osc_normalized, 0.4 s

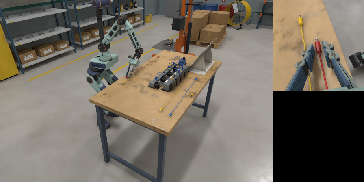R 376 -153 27, -16 -72 -67, -98 21 0, 24. Base. Camera 1184 -1739 944, -35 77 -53, 92 40 -2

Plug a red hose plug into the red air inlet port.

[-0.002, -0.013, -0.021, 0.000, 0.000, 0.000, 1.00, 0.000, 0.000, 0.000]
